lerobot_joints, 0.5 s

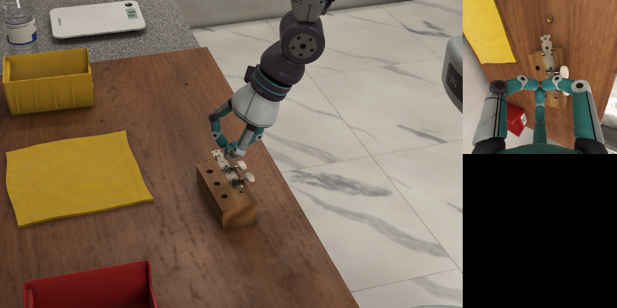R joints 18 54 119 -21 -156, 470 -129 83, 46 -15 -88, -64 63 -44, 5, tips 0 -10 111, 8 5 111, -8 5 111. Torso joints 682. Camera 735 823 762, -23 -79 -57, -96 28 -1
{"j1.pos": 17.5, "j2.pos": 53.7, "j3.pos": 118.7, "j4.pos": -21.1, "j5.pos": -156.1, "grip.pos": 4, "thumb_x.pos": 0.0, "thumb_y.pos": -9.5, "thumb_z.pos": 111.3, "index_x.pos": 8.2, "index_y.pos": 4.7, "index_z.pos": 111.2, "middle_x.pos": -7.9, "middle_y.pos": 4.5, "middle_z.pos": 111.2, "t1.pos": 681.6}

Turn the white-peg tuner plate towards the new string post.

{"j1.pos": 19.2, "j2.pos": 53.8, "j3.pos": 112.3, "j4.pos": -10.2, "j5.pos": -164.8, "grip.pos": 5, "thumb_x.pos": 0.0, "thumb_y.pos": -9.8, "thumb_z.pos": 111.6, "index_x.pos": 8.8, "index_y.pos": 5.0, "index_z.pos": 111.2, "middle_x.pos": -8.0, "middle_y.pos": 4.9, "middle_z.pos": 111.3, "t1.pos": 681.7}
